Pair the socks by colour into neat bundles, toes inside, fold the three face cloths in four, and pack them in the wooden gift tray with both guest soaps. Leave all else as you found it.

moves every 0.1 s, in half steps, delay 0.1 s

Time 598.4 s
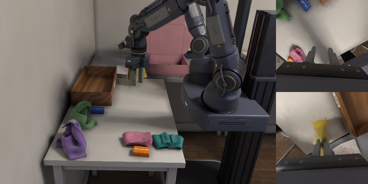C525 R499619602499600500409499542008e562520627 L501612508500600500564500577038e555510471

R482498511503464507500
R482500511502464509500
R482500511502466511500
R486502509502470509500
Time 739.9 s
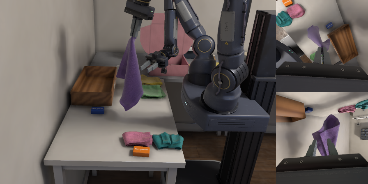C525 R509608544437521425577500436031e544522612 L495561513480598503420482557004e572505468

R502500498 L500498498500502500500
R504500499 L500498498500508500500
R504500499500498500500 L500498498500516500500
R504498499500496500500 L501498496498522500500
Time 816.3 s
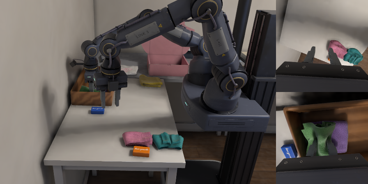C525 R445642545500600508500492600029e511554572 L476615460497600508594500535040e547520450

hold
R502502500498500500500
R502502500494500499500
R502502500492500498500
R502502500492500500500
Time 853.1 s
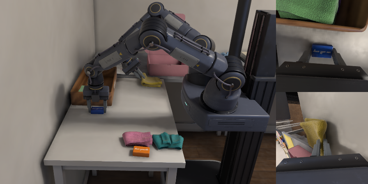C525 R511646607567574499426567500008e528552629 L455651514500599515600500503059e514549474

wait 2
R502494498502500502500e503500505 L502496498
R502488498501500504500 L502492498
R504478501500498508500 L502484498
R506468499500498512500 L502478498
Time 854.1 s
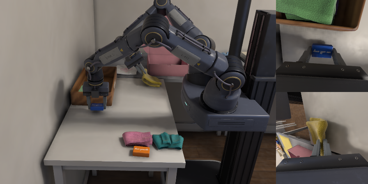C525 R513637607557582501418557500008e537540630 L455645513499599516600500503059e516546473

R516446493502504531500 L506448479
R514450491502504531500 L507448473502496500500
R507452487502508531500 L509446465502494500500
R500454480502512529500 L512444460504494501500
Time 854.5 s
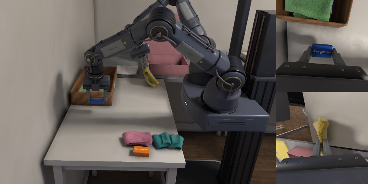C525 R515626605538593501407538502008e553526628 L456635509499599517600501504059e520540470

R494458468503516525500 L513446454504494499500
R492464458504518523500 L513450447502494498500
R492470449502520519500 L513456445502492500500
R493472444501524516500 L513458444504492501500
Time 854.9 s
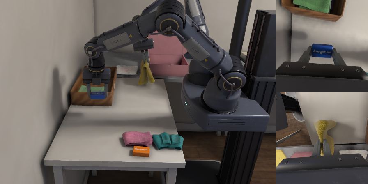C525 R514617599519598500403519513008e565517623 L459624500498598519600500509059e526533463

R492480437499526514500 L513462445504492501500
R489486431498526510500 L513466447502492500500
R486492428496526507500 L511472453502492500500
R484494427497528505500 L511476457502494500500
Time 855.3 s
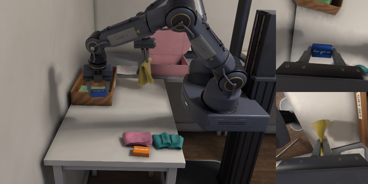C525 R512613587509600498405510530007e567514619 L461616489496598521599501515059e533528456

R481496431497526504500 L511480464502494500500
R479494431497526504500 L511480465502494500500
R477496434497524504500e455514489 L510482469502494498500
R475496432497524504500e452516486 L510482471502496500500
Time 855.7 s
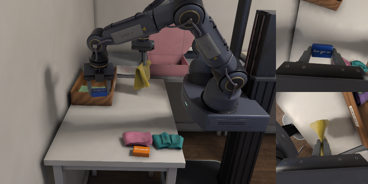C525 R508612572506600495412507547007e559515616 L463612480495597522598501520059e538526452

R473498431500524502500 L507484473502496500500
R475496434500524502500 L509488473502496500500
R470498435497524504500 L507488475502496500500
R470498437497524504500 L509488477502496500500
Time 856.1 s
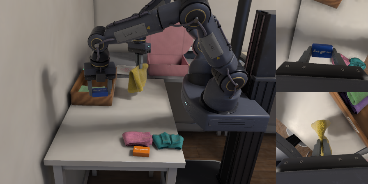C525 R503612557503600493421506561007e549518612 L464609475494597524597500523059e541525450

R470498437498524502500 L508490481502496500500
R468498436498524502500 L508492481502496500500
R466498436497526504500 L507492483502496500500
R464498438495526503500 L507492485502496500500
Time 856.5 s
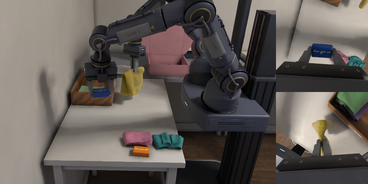C525 R496612544500600492432506573007e541521605 L466607470493597525597500526059e543524448

R465498440494524501500 L506494489
R463500440492522500500 L504494489500498500500
R461500439492522500500 L504494489500496500500
R457500440490524500500 L506494489
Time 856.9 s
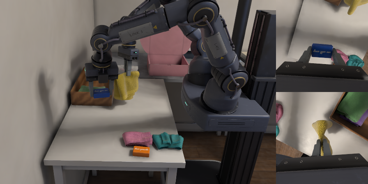C525 R488612531498599488446509583007e533524596 L467606467493596526596500527059e545523447

R456500444488524500500 L506496491502498502500
R451502447488526500500e463532470 L506496491502498500500
R446502454486526497500e464536474 L505496493500496500500
R440502463484526497500e466538477 L504494493
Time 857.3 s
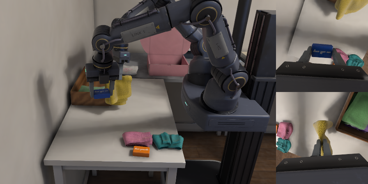C525 R478612519496598481460516591007e527529588 L467606465491596527596500530059e546523446

R435502477483526494500 L505494495500498500500
R431502486483526494500 L505494495
R430506494483524493500 L505496497500498500500
R434506495482520490500 L503498496
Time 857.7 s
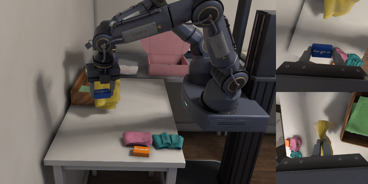C525 R465613513496596471478527594007e520537585 L468605463491596526595500531059e547522446

R440506496482518490500 L503498496
R442506494484516491500
R454506497485512491500 L504496501500498500500
R466504497489510494500
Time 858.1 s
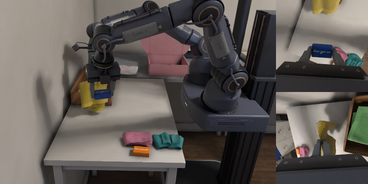C525 R451615512499592461493539592007e513547582 L468605462491596526595500532059e548522445

R478502500493506496500
R486500499494504499500 L502498500
R494500501
R500498502498502500500
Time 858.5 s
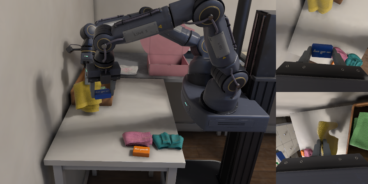C525 R445616511500589455499545589007e510553580 L468605462491596526594500533059e548522445

hold
hold
hold
hold
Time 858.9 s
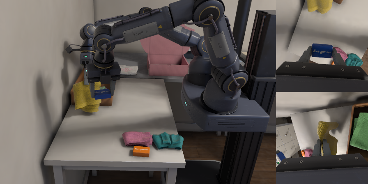C525 R445616511500589455499545589007e510554581 L468605462491596526594500533059e548522445

R502498502 L502498502
R501498504 L503498505
hold
hold
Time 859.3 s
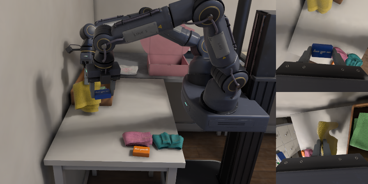C525 R445616511500589455499545589007e510554581 L468605463491596526594500533059e548522445

hold
hold
hold
hold
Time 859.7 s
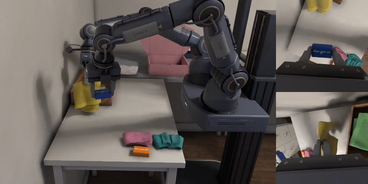C525 R445616511500589455499545589007e510554581 L468605463491596526594500533059e548522445

hold
hold
hold
hold
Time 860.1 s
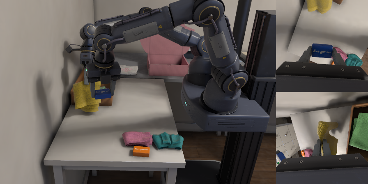C525 R445616511500589455499545589007e510554581 L468605463491596526594500533059e548522445

hold
hold
hold
hold
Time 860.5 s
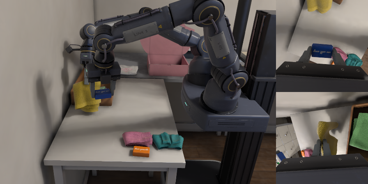C525 R445616511500589455499545589007e510554581 L468605463491596526594500533059e548522445

R503498505
R502500509
R501502515498502500500
R502504521496502499500
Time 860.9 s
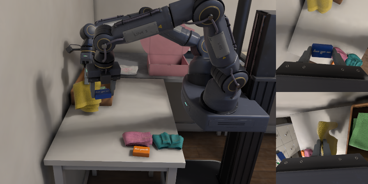C525 R445616512500589455499545589007e510553581 L468605463491596526594500533059e548522445

R503506525494500499500
R502506529494500499500
R500508529494500501500
R502508531494500501500
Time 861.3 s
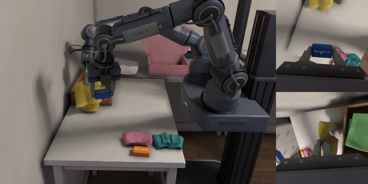C525 R445618517500588452500548588007e511553586 L468605463491596526594500533059e548522445

R502510531494500499500
R502510529494502499500
R503510527492500500500
R502510529492500500500
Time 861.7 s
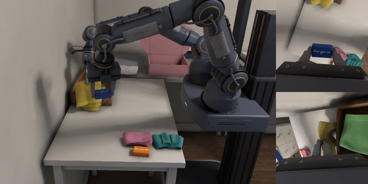C525 R445620523500586449500551586007e511554592 L468605463491596526594500533059e548522445

R502512529494500501500
R503512527494500501500
R502510529492500500500
R502508529492500498500e500518531
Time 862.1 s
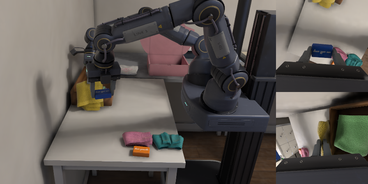C525 R445623528500583445500555583007e511555599 L468605463491596526594500533059e548522445

R502506529492500498500e500518529
R502508529492500500500e500518529
R502508529492500500500e503516527 L502498500
R502506529494500501500e501516525
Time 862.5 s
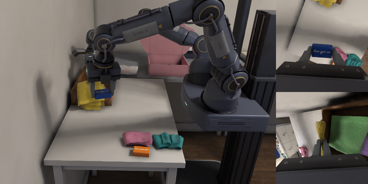C525 R445625534500580440500560580006e512558605 L468605463491596526594500533059e548522445

R502506529494500501500
R502506531492500500500
R502506531492500500500
R502506531492500500500
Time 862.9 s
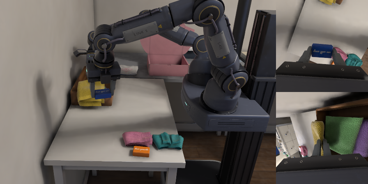C525 R445626540500577436500564577006e513561611 L468605463491596526594500533059e548522445

R502504529492500500500
R502504529494500499500
R502504531494500499500
R502504531494500501500
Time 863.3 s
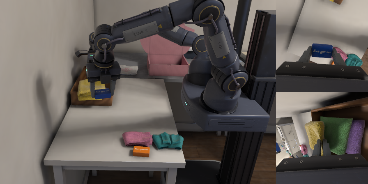C525 R445628546500574433500567574006e514563616 L468605463491596526594500533059e548522445

R503502527494500501500
R502502523
R501500516498500500500
R502500509498500500500
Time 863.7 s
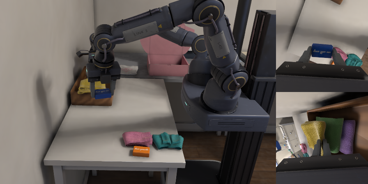C525 R445629552500571430500570571006e516565620 L468605463491596526594500533059e548522445

R503498505
hold
R502498500
hold
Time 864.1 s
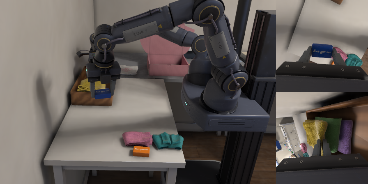C525 R445629553500571430500570571006e516566620 L468605463491596526594500533059e548522445

hold
hold
hold
R502500498
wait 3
R502498502
R501498506
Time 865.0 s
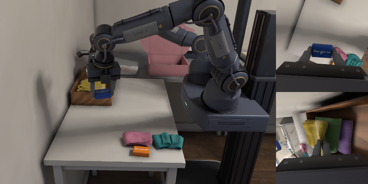C525 R445629553500571430500570571006e516566620 L468605463491596526594500533059e548522445

R500498510498500502500
R499500514
R501500516498500502500
R501502516496500501500
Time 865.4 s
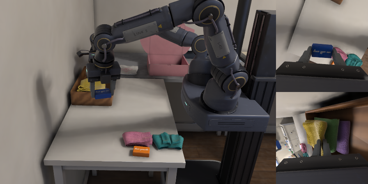C525 R444629556500570429500571570006e516566621 L468605463491596526594500533059e548522445

R501502516
R501504516496500499500
R501506515496500499500
R500508512494500501500
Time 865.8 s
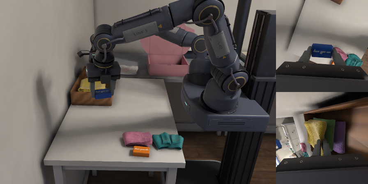C525 R444630559500569427500573569006e517568623 L468605463491596526594500533059e548522445

R500508512494500501500
R502510511492500500500
R503512507492500500500
R503514505494500501500
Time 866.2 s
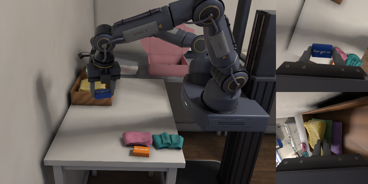C525 R444633561500565424500576565006e517571625 L468605463491596526594500533059e548522445

R501508504496500499500
R502506502496500499500 L502498500
hold
hold
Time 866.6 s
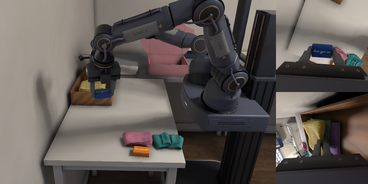C525 R444635562500563422500578563006e517575625 L468605463491596526594500533059e548522445

hold
R502496498
R503496496500500500505
R501494494
R502492492500500500514
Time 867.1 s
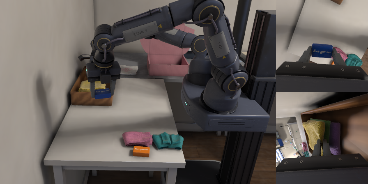C525 R444634561500563422500578563006e517575625 L468605463491596526594500533059e548522445

R503492495
R503492496500498500515
R502494498
R502496500502500500508
